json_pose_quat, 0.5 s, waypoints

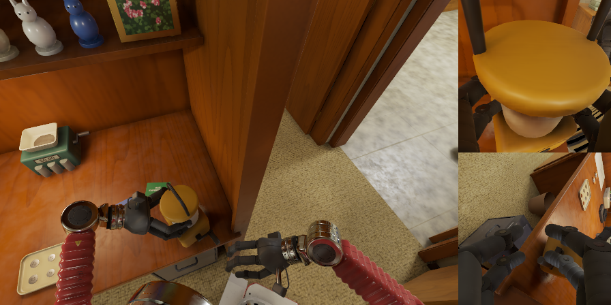R 195 223 107, -39 68 -62, -5 66 75, 24, tips 18 -20 146, 18 20 147, -18 20 147, -18 -20 146. L 250 410 147, 58 -71 -39, -74 -66 10, 70, tips 18 45 146, 18 -41 146, -18 -45 146, -18 43 146. Camera 84 213 756, 54 21 -81, 40 -91 3
{"right": {"position": [0.195, 0.223, 0.107], "rotation": [0.172, 0.102, -0.895, -0.398], "gripper": 0.024, "thumb": [0.018, -0.020, 0.146], "index": [0.018, 0.020, 0.147], "middle": [-0.018, 0.020, 0.147], "ring": [-0.018, -0.020, 0.146]}, "left": {"position": [0.250, 0.410, 0.147], "rotation": [0.261, 0.772, -0.317, 0.486], "gripper": 0.070, "thumb": [0.018, 0.045, 0.146], "index": [0.018, -0.041, 0.146], "middle": [-0.018, -0.045, 0.146], "ring": [-0.018, 0.043, 0.146]}}

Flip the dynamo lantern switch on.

{"right": {"position": [0.186, 0.232, 0.111], "rotation": [0.244, -0.066, -0.870, -0.423]}, "left": {"position": [0.248, 0.417, 0.148], "rotation": [0.183, 0.811, -0.190, 0.522], "gripper": 0.056, "thumb": [0.018, 0.011, 0.139], "index": [0.019, 0.010, 0.126], "middle": [-0.017, 0.007, 0.127], "ring": [-0.017, -0.008, 0.128]}}
